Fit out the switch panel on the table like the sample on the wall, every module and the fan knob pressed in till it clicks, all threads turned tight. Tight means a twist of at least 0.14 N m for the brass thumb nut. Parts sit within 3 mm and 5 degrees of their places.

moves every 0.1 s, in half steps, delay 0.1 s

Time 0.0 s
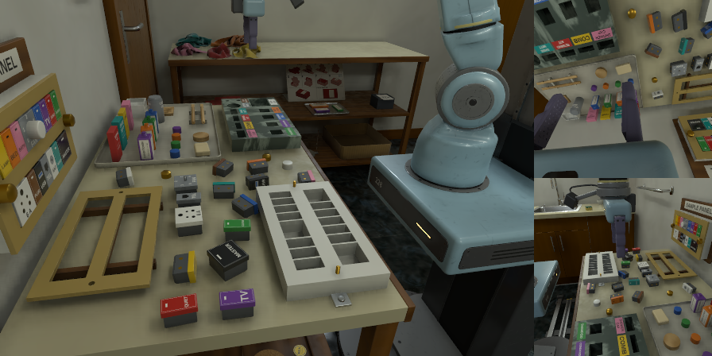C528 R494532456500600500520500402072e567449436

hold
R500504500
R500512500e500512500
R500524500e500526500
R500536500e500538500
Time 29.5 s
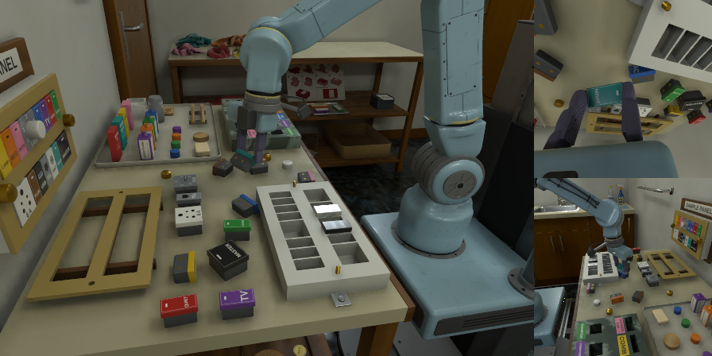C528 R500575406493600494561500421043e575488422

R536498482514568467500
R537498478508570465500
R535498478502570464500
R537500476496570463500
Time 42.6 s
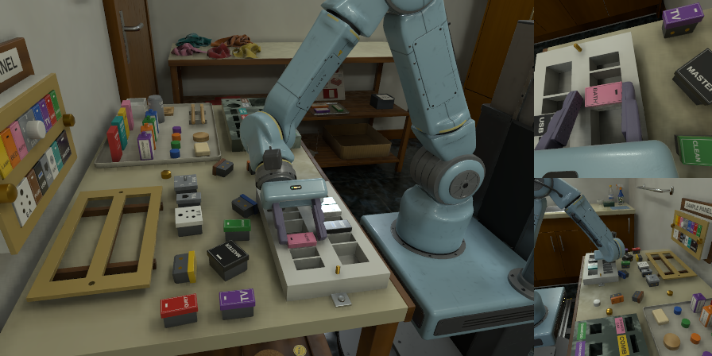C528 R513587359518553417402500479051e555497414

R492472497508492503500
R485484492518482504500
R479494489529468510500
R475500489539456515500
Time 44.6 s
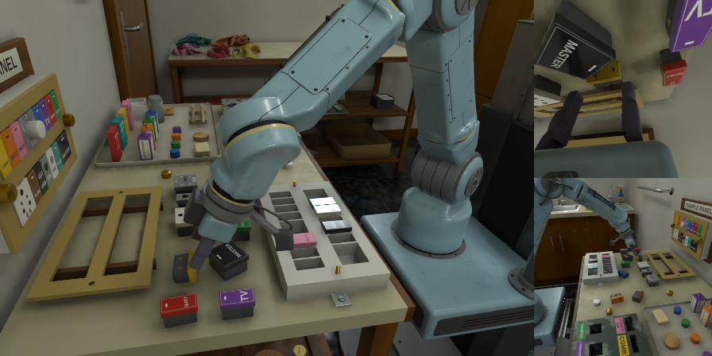C528 R480587345456590493516500401051e560500391

hold
hold
R500516500
R500530500500502500500
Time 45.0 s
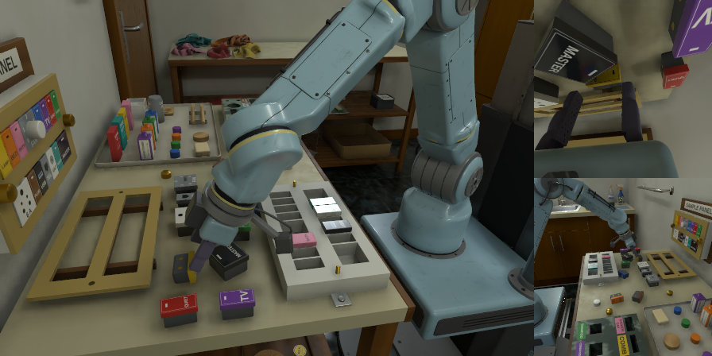C528 R480587346456589493516500401051e560500391

R500532500
R500524500
R498516504
R499508506
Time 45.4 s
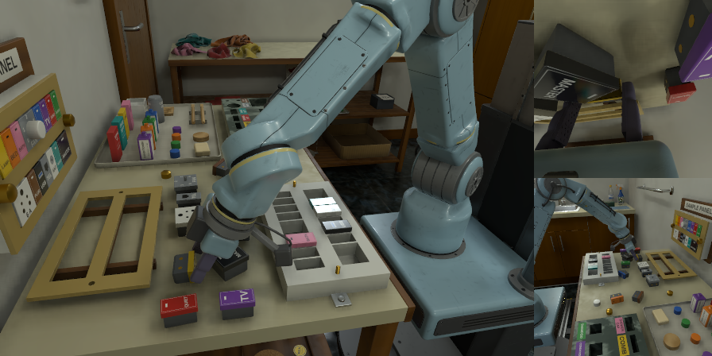C528 R480594345456589493515500401051e558502388

hold
hold
R500500500500500500486
hold
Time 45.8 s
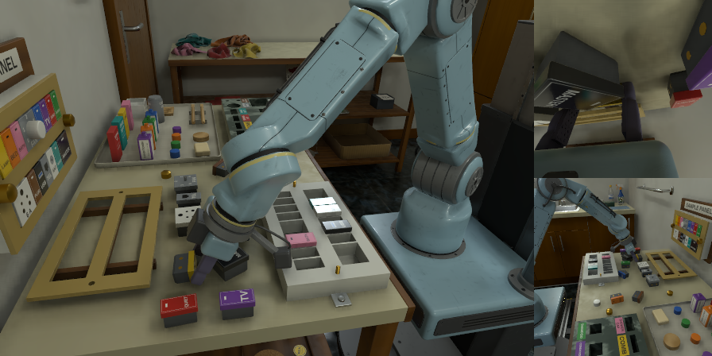C528 R480594346456589493515500401051e558502388

hold
hold
hold
hold
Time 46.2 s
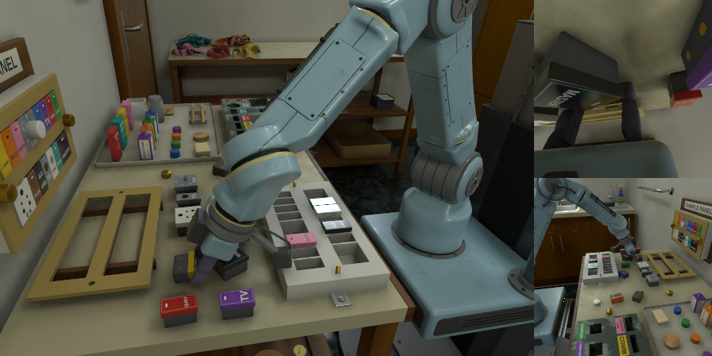C528 R480594346456589493515500401044e558502388

R500500500500500500490
hold
hold
hold
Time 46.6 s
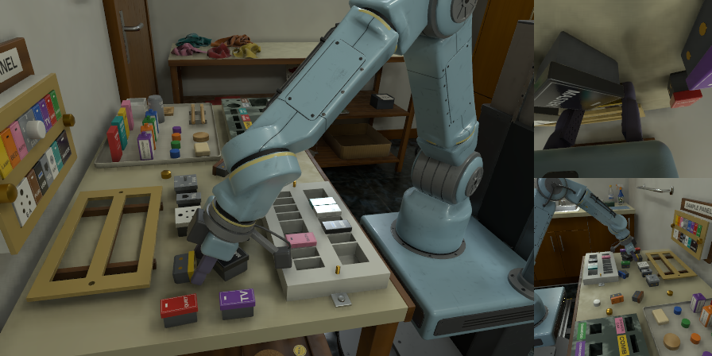C528 R480594346456589493515500401043e558502388

hold
R500486500
R500470500
R502454500500504496500
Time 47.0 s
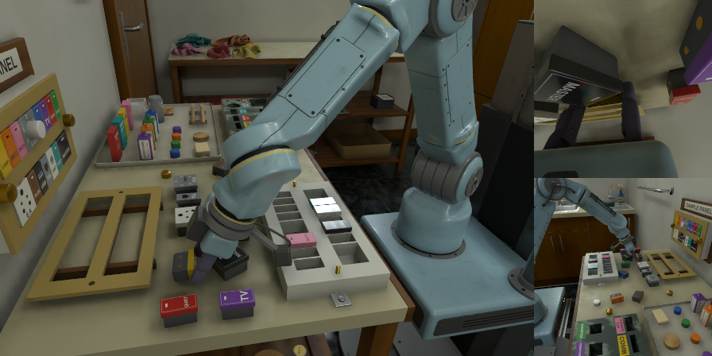C528 R480591346456589493515500401043e559501389

R506448501501508492500
R512456503500520480500
R520472504500534468500
R526484505497546455500
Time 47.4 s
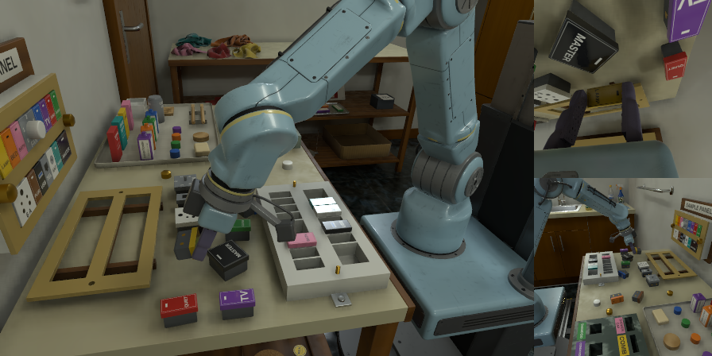C528 R482582347465594498504500400043e560500392

R534488504494552449500
R536492502489554444500
R538492501482554446500
R536494498476556449500
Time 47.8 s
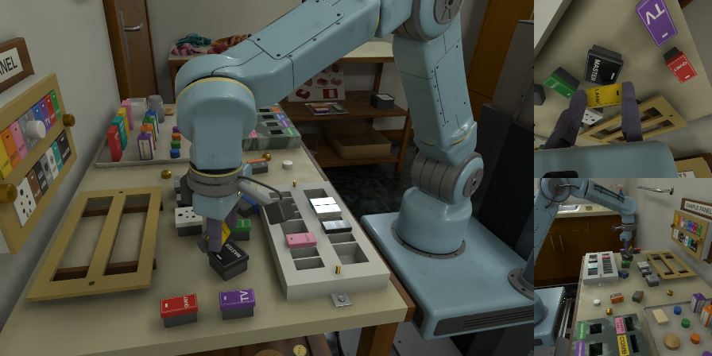C528 R490579348506600497461500408043e552504391

R536494498472556452500
R537494496467558454500
R537492496463556457500
R539492497458556463500
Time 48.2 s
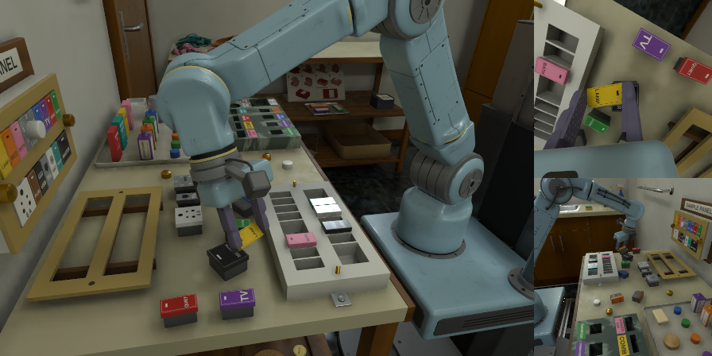C528 R497578347529591472431500428043e550503396

R537492496454556466500
R537494496453554474500
R536494500454552478500
R538494503461544485500
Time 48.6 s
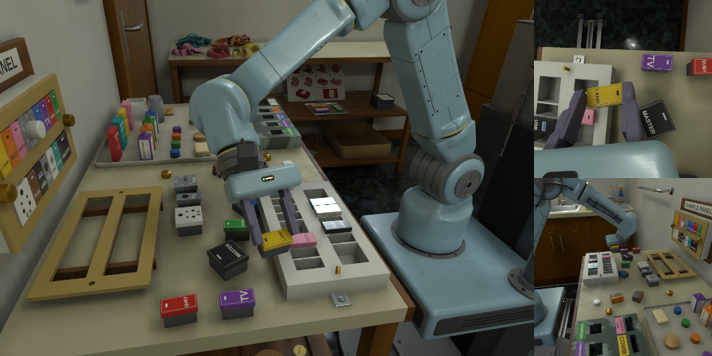C528 R506576346527565428406500465043e555497408

R538498505471532490500
R539508507484516496500
R539514509
R524512505
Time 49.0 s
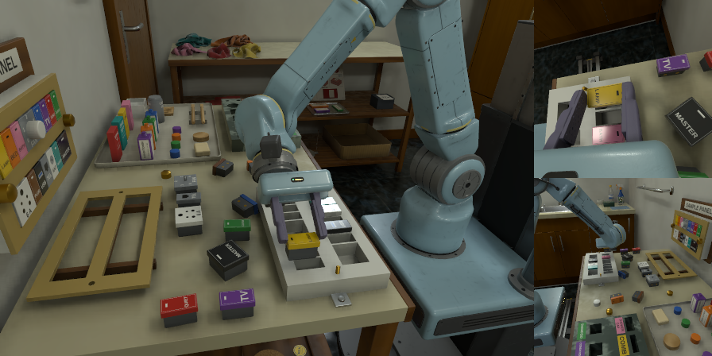C528 R514577348517553417402500480043e561494411

R510504501
hold
hold
R500506500500502498500
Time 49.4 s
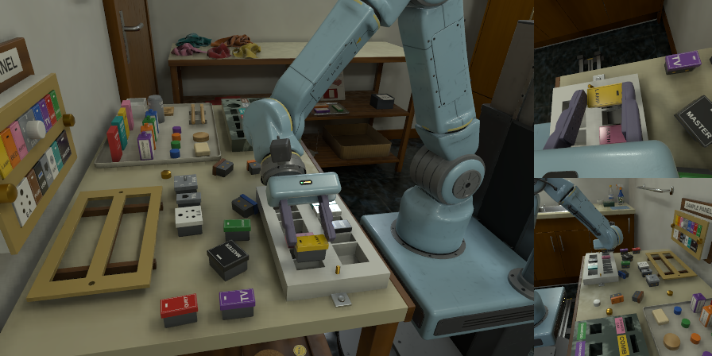C528 R515578348518553417402501479043e561494411

R502514500
R502518500
R500520500
R500522500
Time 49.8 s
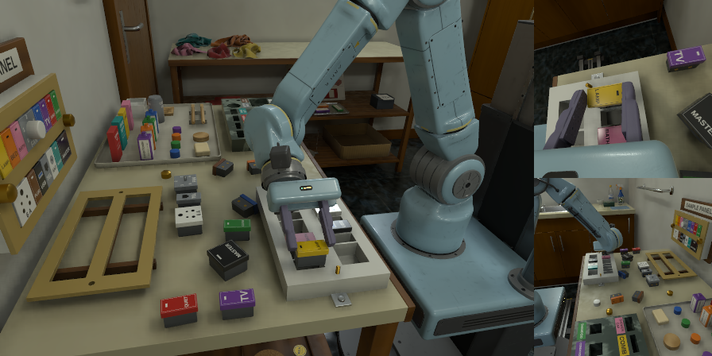C528 R516580348517553417402501480043e560495411

R500524500
R500526500
R500532500
R500526500
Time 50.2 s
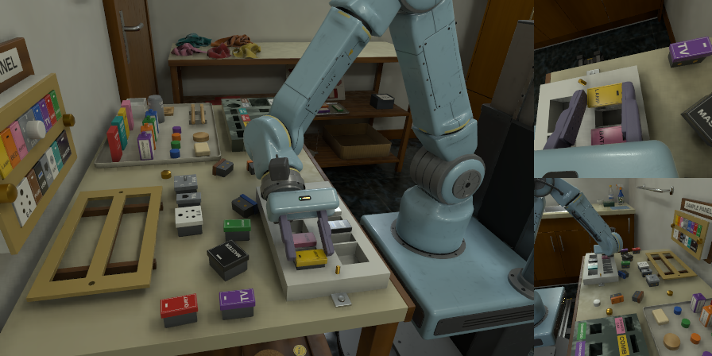C528 R516585348518552416402502480043e556496410

R500526498
hold
hold
R500510500
R500504500504500502510
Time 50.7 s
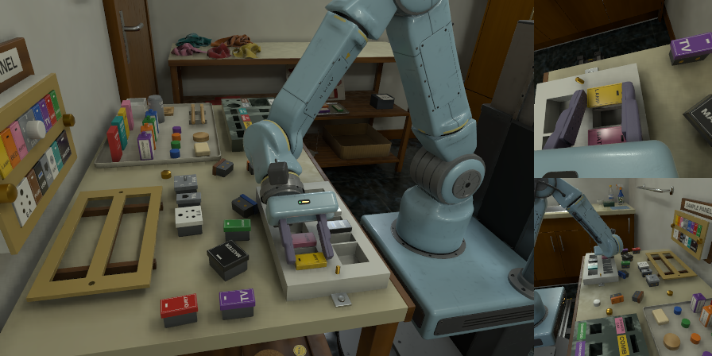C528 R516586348518552416402502480043e555497410

R500502500502500502507
hold
hold
hold
hold
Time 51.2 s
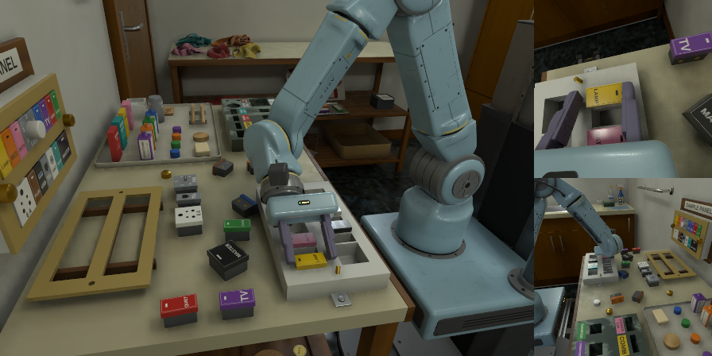C528 R515586348517553417402502481051e556497410

R500484498
R498470500502498500500
R485468508508498503500
R466474518516500504500
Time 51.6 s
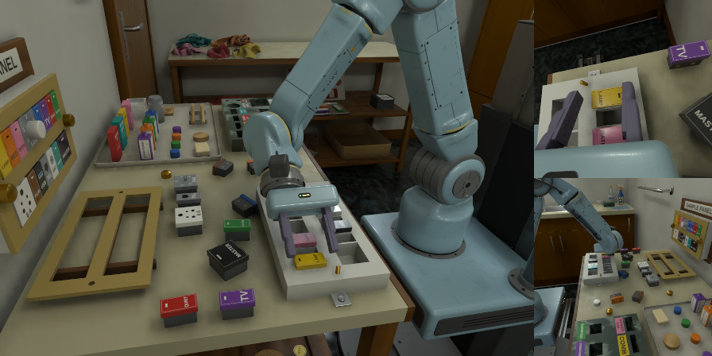C528 R514582348518555418402501480051e559495410

R448486530528498505500
R433496538537498507500
R420502545543498509500
R415504550547498510500
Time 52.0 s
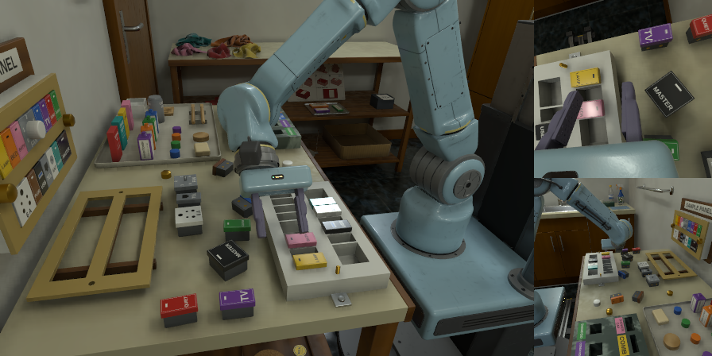C528 R503580355516571432402502479051e559495410

R415506550549498510500
R413506552549498512500
R415504550547498512500
R415506550549498512500
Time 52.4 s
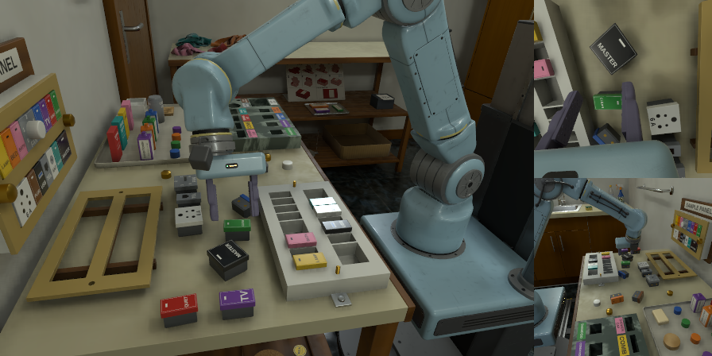C528 R482580367509593465403501477051e550501403

R422508547549498512500
R433508540543498509500
R450510532533498508500
R467514520521498507500
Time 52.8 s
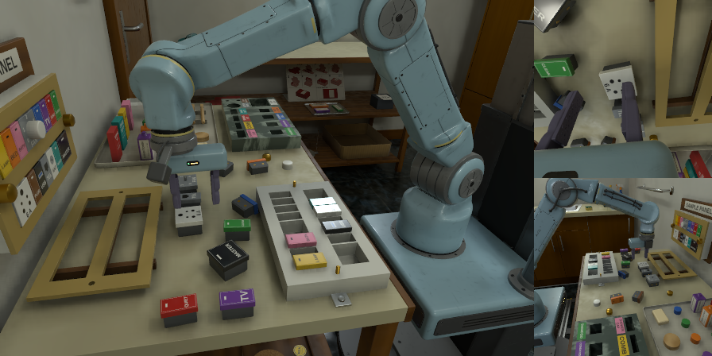C528 R467582376502600496403501476051e543509395

R485510510510500503500
hold
hold
hold
R500514498500498500500
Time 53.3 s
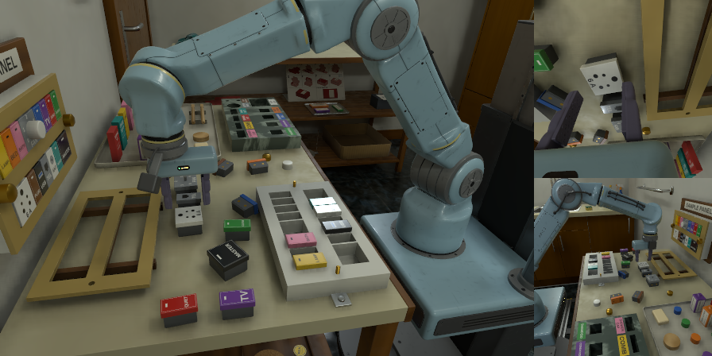C528 R465583377501600500403501476051e541510394

R500526498
R500530500
R502524500
R504516500
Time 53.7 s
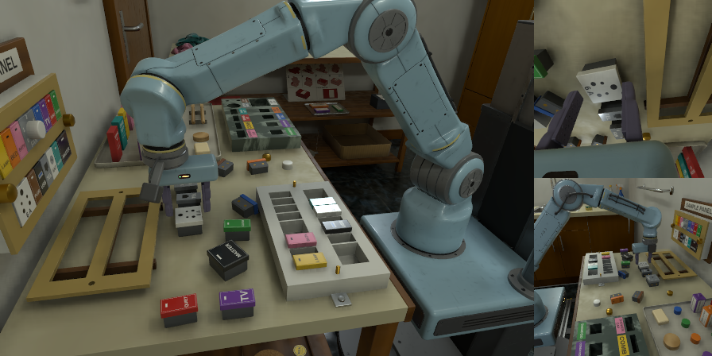C528 R465588377500600500403500475051e540511393

R504508500
hold
hold
R500500500500500500487
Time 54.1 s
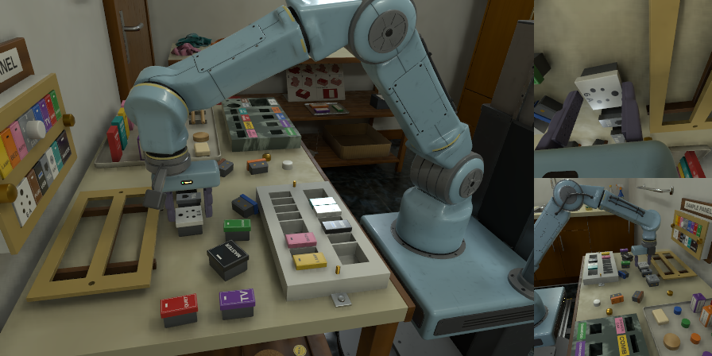C528 R466590377500600500403500475051e540511393

hold
hold
hold
hold
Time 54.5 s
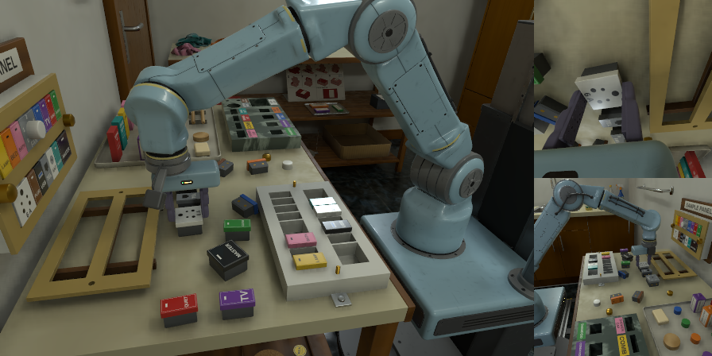C528 R466590377500600500403500475044e540511393

hold
R500500500500500500490
hold
hold
hold
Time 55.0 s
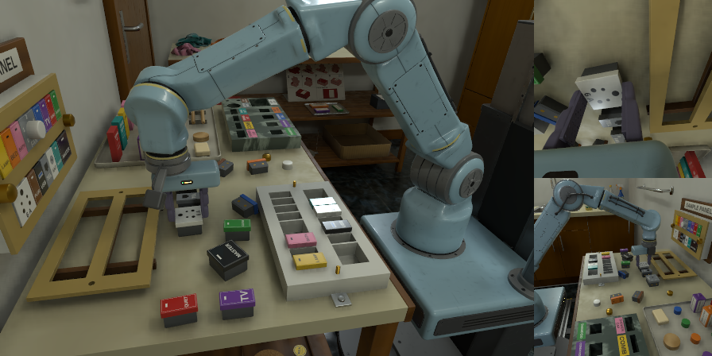C528 R466590377500600500403500475044e540511393

hold
R500486500
R504470498
R521454492
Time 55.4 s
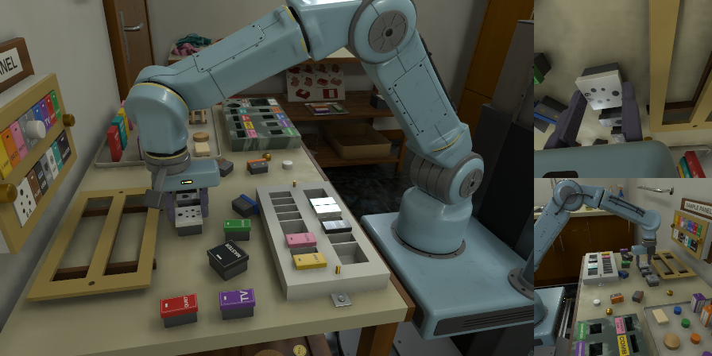C528 R466588377500600500403500475044e541510394

R542448485
R569460476500502500500
R592476469
R601488466502502500500
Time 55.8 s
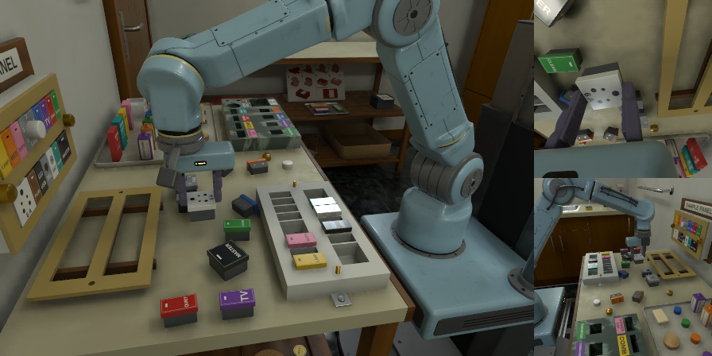C528 R474579374500600500403500476044e550504394

R603494464
R603496464500502498500
R603498464
R603498464500504498500
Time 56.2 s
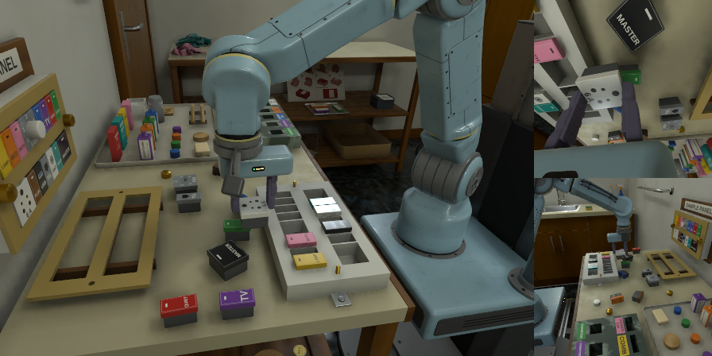C528 R497578367500600501403500477044e566495396

R601500464
R601502466500502500500
R595504467500502500500
R578508473
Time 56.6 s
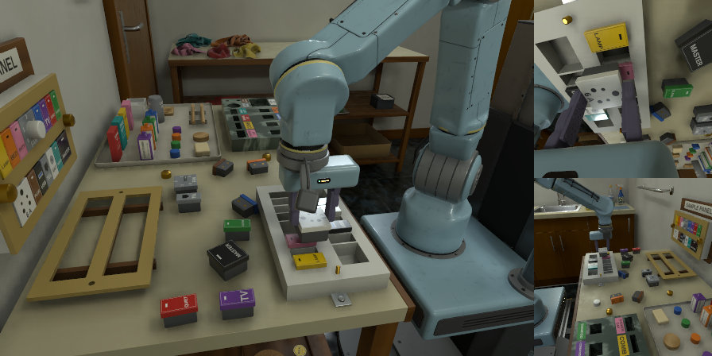C528 R519578359500600501402500479044e579490401

R553512482
R525508491
R508504497
hold
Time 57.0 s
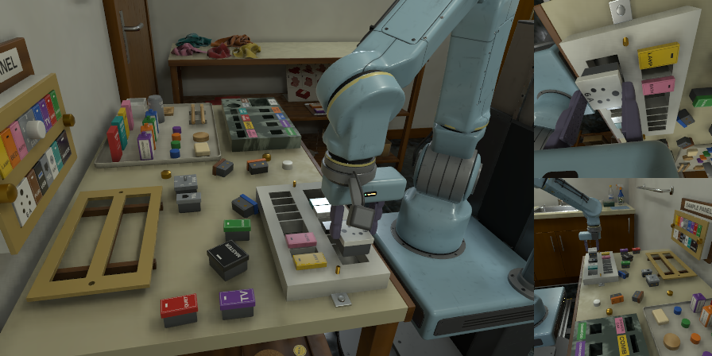C528 R531580355500600501402500480044e584489403

R500500500
R500500500500502500500
R498506498498502500500
R498512498
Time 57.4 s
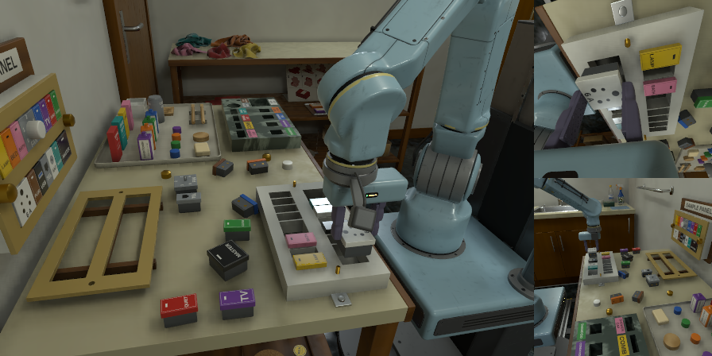C528 R531580355500600501402500480044e584489403

R498516500
R500516500
R500520500
R500524500
